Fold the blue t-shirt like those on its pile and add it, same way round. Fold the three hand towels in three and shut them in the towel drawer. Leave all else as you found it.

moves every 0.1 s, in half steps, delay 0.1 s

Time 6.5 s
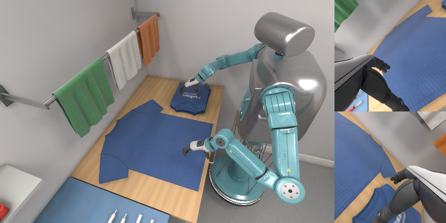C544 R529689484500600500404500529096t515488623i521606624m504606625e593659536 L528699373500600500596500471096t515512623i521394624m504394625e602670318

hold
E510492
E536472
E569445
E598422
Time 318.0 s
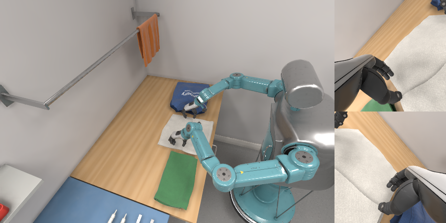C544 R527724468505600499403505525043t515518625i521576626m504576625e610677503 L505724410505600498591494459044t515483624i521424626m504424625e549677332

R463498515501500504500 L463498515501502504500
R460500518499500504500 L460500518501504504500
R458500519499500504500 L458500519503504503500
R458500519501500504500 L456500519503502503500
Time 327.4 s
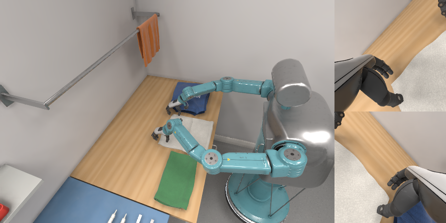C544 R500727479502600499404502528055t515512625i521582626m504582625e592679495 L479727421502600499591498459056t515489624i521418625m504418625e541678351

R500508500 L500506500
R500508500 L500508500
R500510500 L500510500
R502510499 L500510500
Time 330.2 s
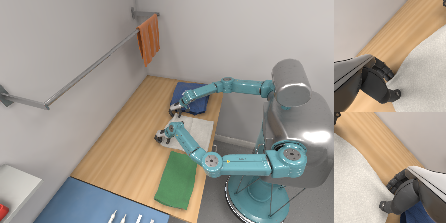C544 R503732478502600499404502528028t515523624i521566626m504567625e594681497 L482733420502600500592498460032t515477624i521431625m504430625e541681348

R506502500t501504500i500494500m500495500 L505500496t500497500i500504500m500504500
R506502500t501503500i500494500m500495500 L506500498i500504500m500504500
R506502498t500503501i500494500m500495500 L506500498t500497500i500504500m500504500
R506500498t500503501i500494500m500495500 L506500498i500504500m500504500
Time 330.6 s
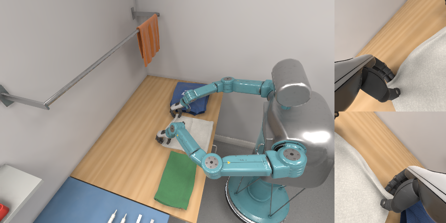C544 R504732478502600499404502528017t515528624i521559626m504561625e595681498 L483732420502600499592498460024t515474624i521436625m504435625e541681346

R508500497t500504501i500493500m500495500 L506500498t500498500i500504500m500504500
R508502497t500505500i500493499m500495500 L506500498t500497501i500504500m500504500
R506502500t500506500i500492499m500494500 L505500496i500505500m500504500
R506502500t500507500i500492498m500494500 L506500498t500497500i500505500m500504500
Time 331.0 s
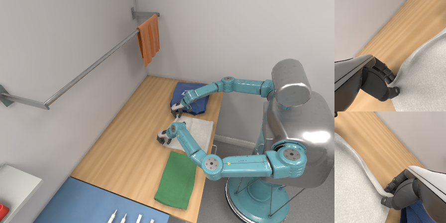C544 R506732477502600499404502528007t515532625i522553626m504556626e596681499 L484732419502600500592498460016t515471624i521440625m504440625e541681345

R506502498t500507499m500494499 L506500498t500495500i500505500m500504500
R504502499t500503499i499498499m500493499 Lt500495500i500506500m500504500
Rt501512496i498492497m500495497 Li500507499m500505500
Rt502527490i497483493m501491495 Lt500495500i500508499m500505500
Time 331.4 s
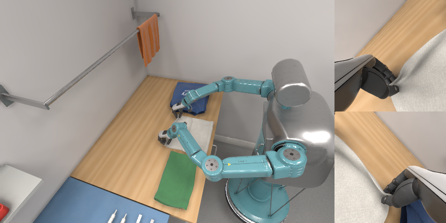C544 R507732477502600499404502528003t515533626i522552626m504551627e596681500 L485732419502600500592498460008t515467625i521444626m504444625e541681344

Rt504539481i497475487m501488492 Lt500494500i500508498m500505500
Rt505542478i496473485m502487492 Lt500498499m500506499
Li499503499m500507499
Rt505541479m498488493 Lt501488497i498508498m500504498
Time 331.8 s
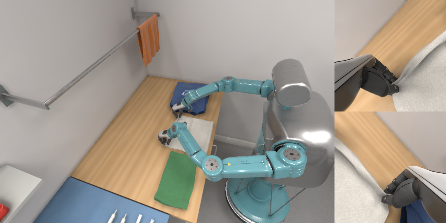C544 R507732477502600499404502528000t516535625i522550626m505550625e596681500 L485732419502600500592498460006t515468625i522447626m504447627e541681344

Lt503472491i498517493m500508495
Lt505460482i497525487m501511492
Rm500489494 Lt506457478i499527485m501514491
hold
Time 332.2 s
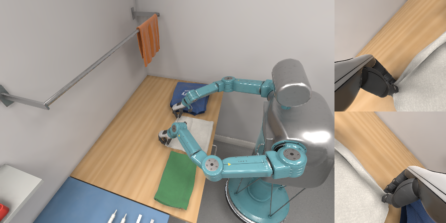C544 R507732477502600499404502528000t516536625i522551626m506549624e596681500 L485732419502600500592498460003t513467625i517450625m505449626e541681344

Lm499514492
Lt506459479
hold
hold
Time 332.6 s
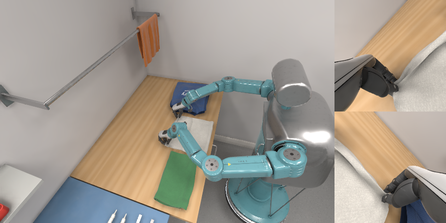C544 R507732477502600499404502528000t516536625i522551626m504548624e596682500 L485732419502600500592498460001t514465625i521449626m502450625e541681344

Lt506458479i497528485
R500498500 L500500500
R500490500500498500500 L499492498
R502482499501498502500 L501484497501500502500
R504478499501498502500 L503478497
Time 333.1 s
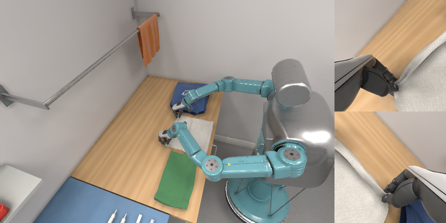C544 R507731477502600499404502528000t516536625i522551626m504548624e597681501 L485731419502600499592498460001t515465625i521449626m501450625e540680343

R504476501501496502500 L505476496501502502500
R504476501501496502500 L505476496501502502500
R508474497501498504500 L507476496501502502500
R509474497 L511474494501502504500
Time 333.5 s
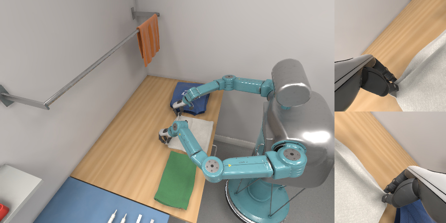C544 R508726477500600500403500525000t516536625i522551626m504548624e598679503 L486726418500600500591500459001t515465625i521449626m501450625e540679341

R511474496501498502500 L513474494
R515472495501498504500 L514472493501500502500
R521472495501500504500 L519472494501500504500e497484480
R525472494501500504500i496472485e513484519 L525472492501500504500
